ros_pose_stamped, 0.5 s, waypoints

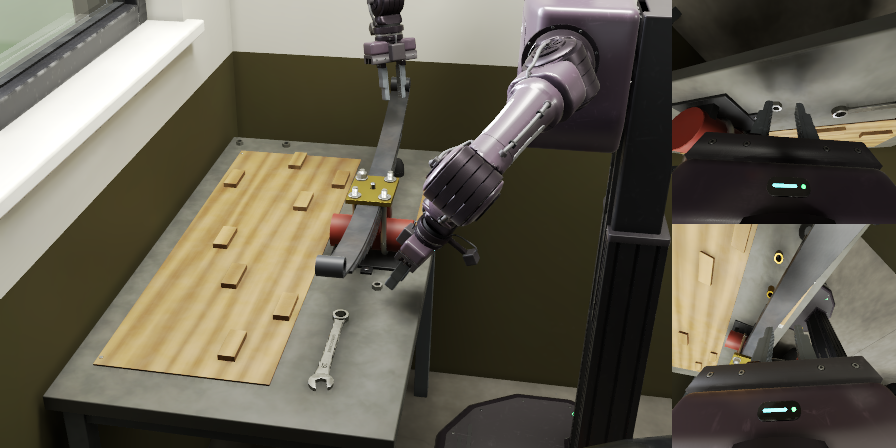R 410 -287 253, -13 20 -97, -82 -57 -1, 29. L 337 155 40, 49 -11 -87, 31 95 6, 32. Base. Camera 153 1669 988, 17 -86 -48, -98 -19 -1
right_pose: {position: {x: 0.4100, y: -0.2871, z: 0.2527}, orientation: {x: -0.880, y: 0.459, z: 0.107, w: 0.060}}
right_gripper: {position: 0.0289}
left_pose: {position: {x: 0.3373, y: 0.1550, z: 0.0396}, orientation: {x: 0.159, y: 0.953, z: -0.014, w: 0.257}}
left_gripper: {position: 0.0317}
base: {forward: 0.0000, left: 0.0000, turn_left: 0.000}

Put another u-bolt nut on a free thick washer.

right_pose: {position: {x: 0.4098, y: -0.2876, z: 0.2526}, orientation: {x: -0.880, y: 0.459, z: 0.107, w: 0.060}}
left_pose: {position: {x: 0.3540, y: 0.1214, z: 0.0471}, orientation: {x: -0.123, y: 0.948, z: 0.040, w: 0.291}}
base: {forward: -0.0001, left: -0.0001, turn_left: 0.000}
